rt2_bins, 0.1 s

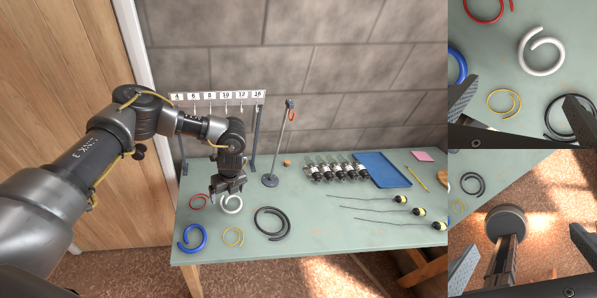R 487 -313 1501, 0 0 -100, 0 -100 0, 110. L 544 142 993, 9 5 -100, 67 -75 2, 103. Base. Head 18 41. Camera 131 25 1593, 72 23 -66, 30 -95 0

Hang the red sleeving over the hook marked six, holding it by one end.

0 128 128 128 128 128 128 0 133 136 122 137 120 136 109 128 128 128 128 128
